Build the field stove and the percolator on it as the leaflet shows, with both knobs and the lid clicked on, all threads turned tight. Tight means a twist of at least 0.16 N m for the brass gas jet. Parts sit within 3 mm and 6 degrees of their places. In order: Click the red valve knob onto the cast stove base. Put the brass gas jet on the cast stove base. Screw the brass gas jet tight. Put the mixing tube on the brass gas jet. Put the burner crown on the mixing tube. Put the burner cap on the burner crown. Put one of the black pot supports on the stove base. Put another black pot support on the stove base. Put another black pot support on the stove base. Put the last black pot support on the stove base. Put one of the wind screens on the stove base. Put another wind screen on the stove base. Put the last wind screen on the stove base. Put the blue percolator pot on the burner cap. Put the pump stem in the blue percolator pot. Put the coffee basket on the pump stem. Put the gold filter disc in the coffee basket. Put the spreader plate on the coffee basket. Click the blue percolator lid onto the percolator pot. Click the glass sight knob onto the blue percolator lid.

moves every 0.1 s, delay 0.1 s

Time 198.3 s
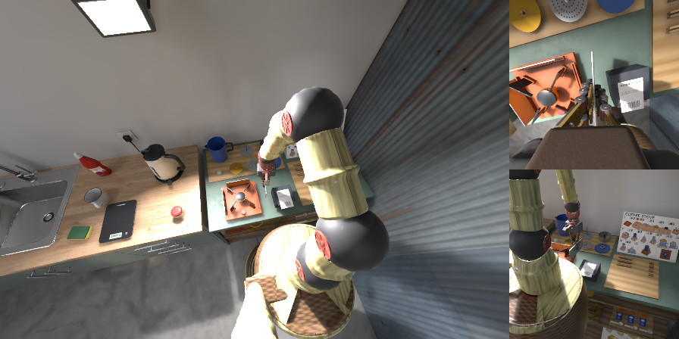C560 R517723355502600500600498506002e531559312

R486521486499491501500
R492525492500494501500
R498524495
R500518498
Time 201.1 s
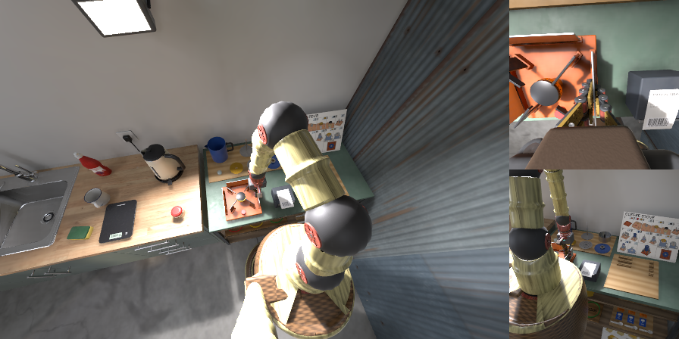C560 R507741348501600500598499522002e521572319

R501505499
R502504499499500500510
R502501498500500500507
hold
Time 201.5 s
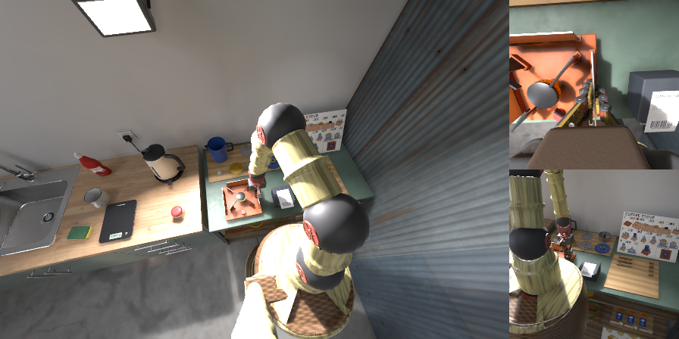C560 R507743348501600500598499522002e520575320

hold
hold
hold
R500497500
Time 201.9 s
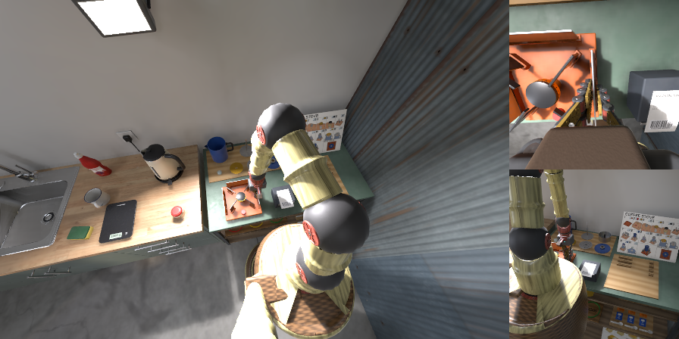C560 R507743347501600500598499522013e520575320

R500490500
R501480500
R501467500
R500459501500500500540
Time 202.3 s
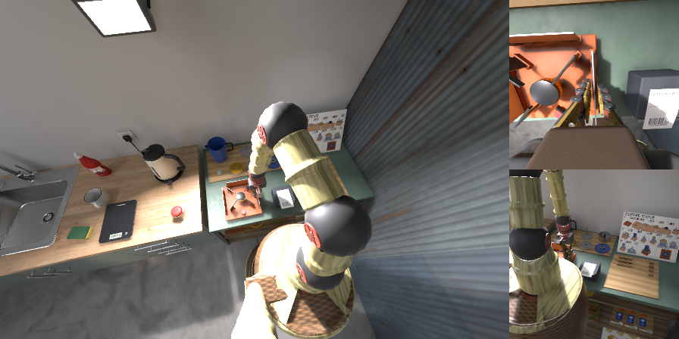C560 R507740347501600500598499521013e521571318

R495459506500497500540
R490465512499492500540
R482473522499488500540
R476479530499484500540
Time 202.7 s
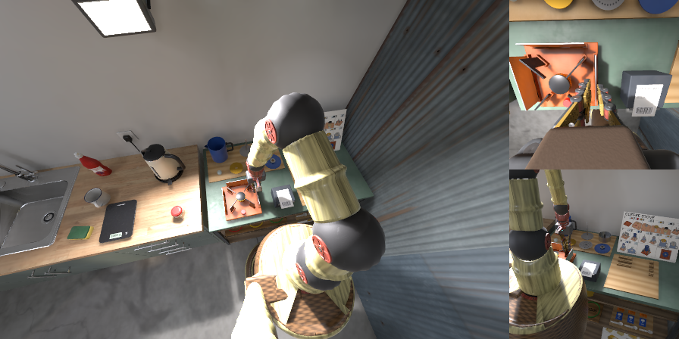C560 R505724351501600501596499527015e523560311

R473487533499482500540
R473492532500482500540
R474494531500482500540
R474494531501481501540
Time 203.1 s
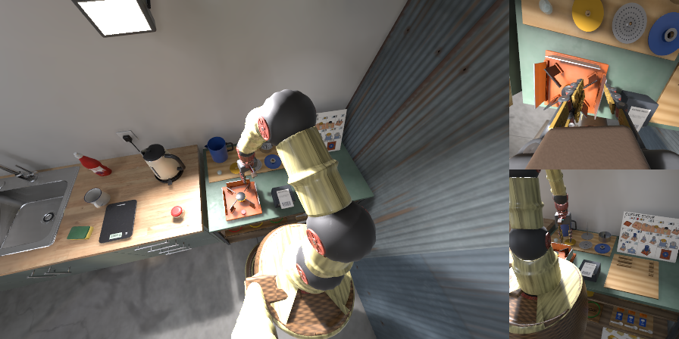C560 R494718364501600499587499550047e520562313

R474495531501481501540
R473496531500482501540
R473496531500482500540
R474496532501482501540
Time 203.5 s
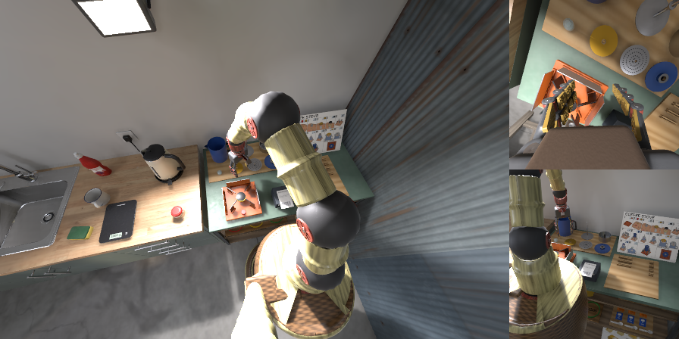C560 R481716377501600499569500572083e514567319

R474495532501482501540
R474495531501482501500
R473495531501481501500
R474496531500481501500
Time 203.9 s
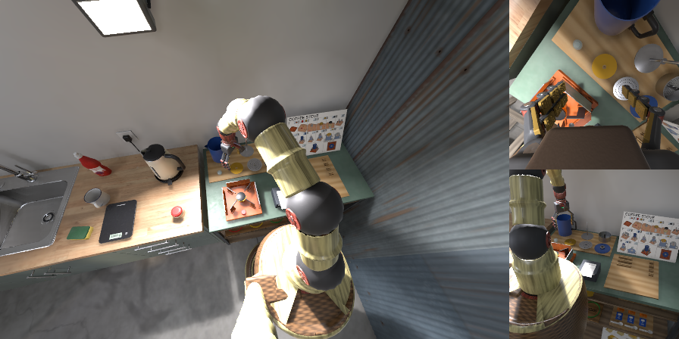C560 R470715391501600500547500588118e508575325

R474496531500482500500
R474496532501483500500
R474495531501482501500
R474495531501482501500
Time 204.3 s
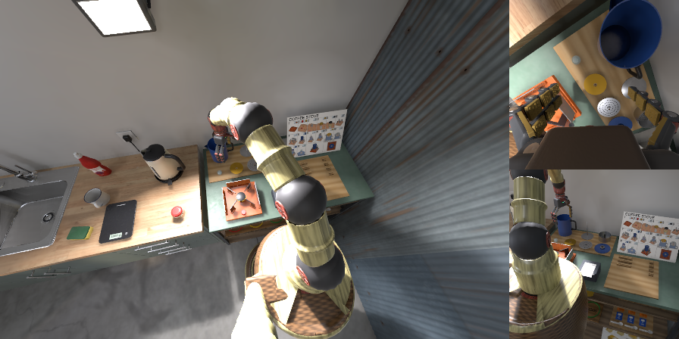C560 R456714407501600499517501599132e501588334

R474496531501482501500
R474498530501482501500
R477504527501484501500
R481509523501487501500
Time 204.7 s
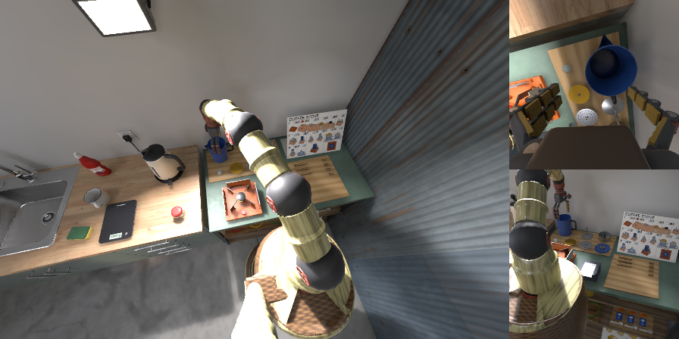C560 R445713419501600499493501600132e497599339

R488513515501491501500
R495513506
R500508500502499501500
hold
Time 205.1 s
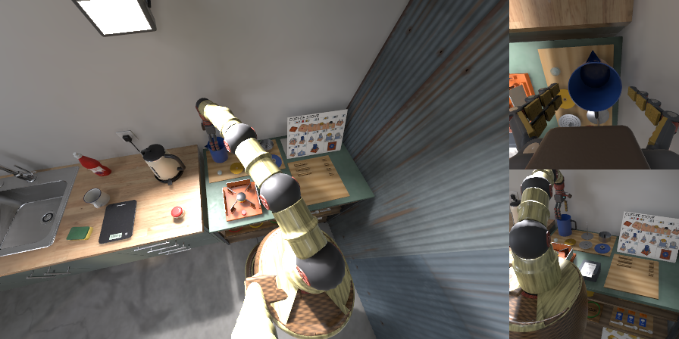C560 R439719426501600499479502598132e494614343

hold
hold
hold
hold
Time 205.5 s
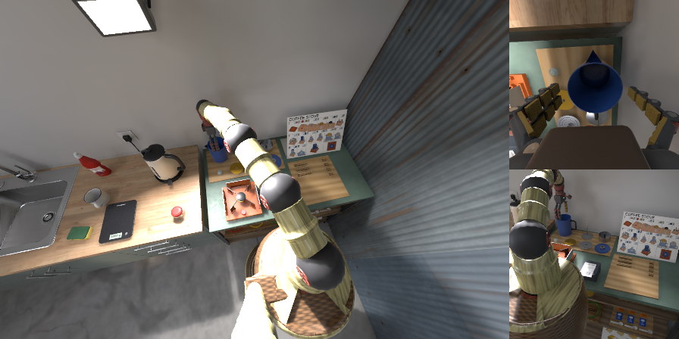C560 R439719427500600500478500598132e493614343

R504504500
R506512500
R506521499500499500500
R503525498
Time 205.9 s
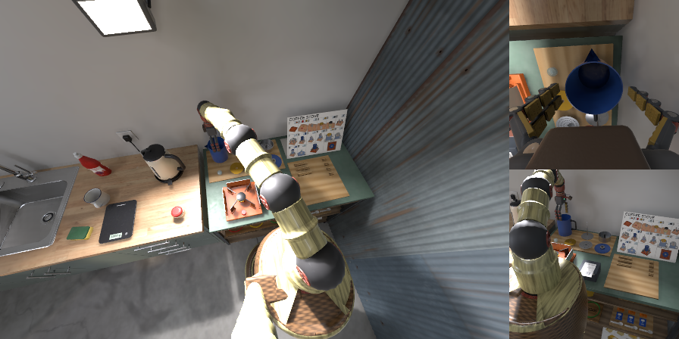C560 R440722427500600500478500598132e493616344

R502525498
R502520498
R502514498
R502509497
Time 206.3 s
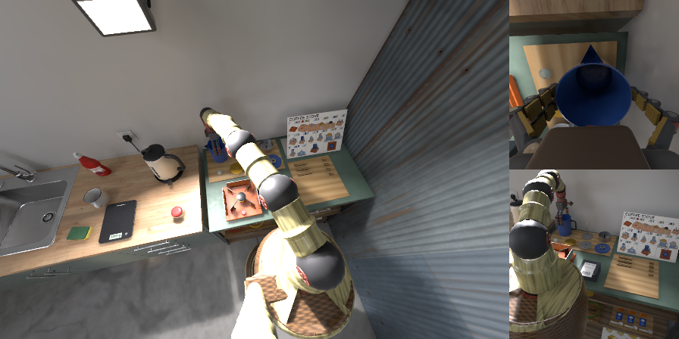C560 R440733427501600500477501597132e493624344

R502503498
hold
hold
R501498498500500500460
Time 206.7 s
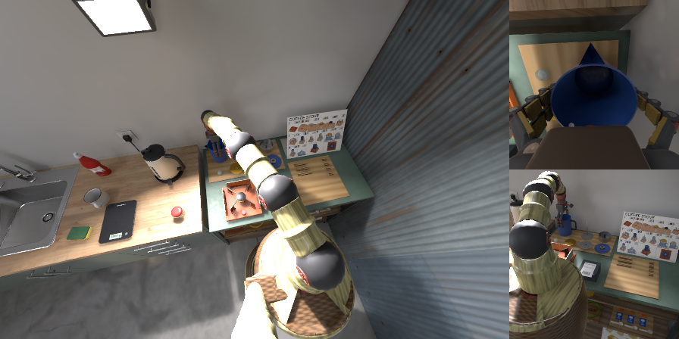C560 R440737427500600500477500597132e493626345

R501498498500500500460
R502498498500500501460
hold
hold
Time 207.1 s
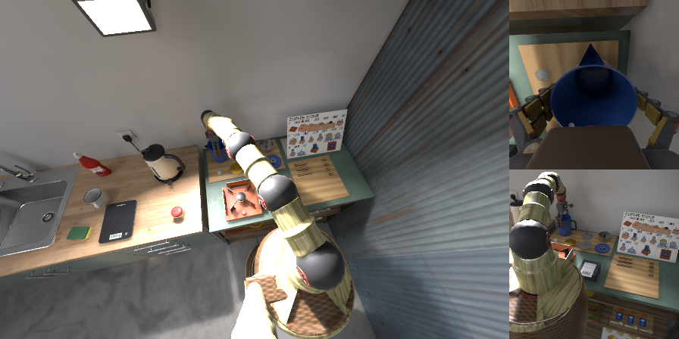C560 R440737427500600500477500597131e493626345

R502497498500500500460
R501498498500500500460
R501498498500500500490
R501498498500500500490
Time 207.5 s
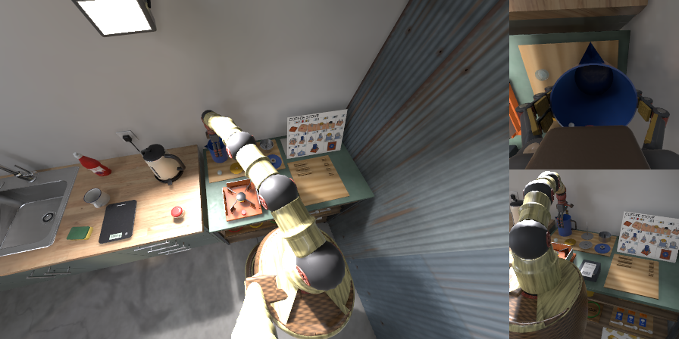C560 R440737427500600500477500597119e493626345

R501498498500500500490
hold
hold
hold
